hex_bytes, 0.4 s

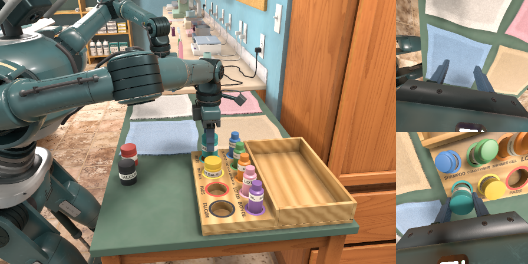R 22 436 796, -1 100 0, 10 0 -100, 45. L -130 368 1074, 0 100 0, 100 0 10, 58. Base. Camera 522, -1 45 89, 100 2 0

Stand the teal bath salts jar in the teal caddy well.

7F280C8DA800800800A2680080080080080080077E800800800
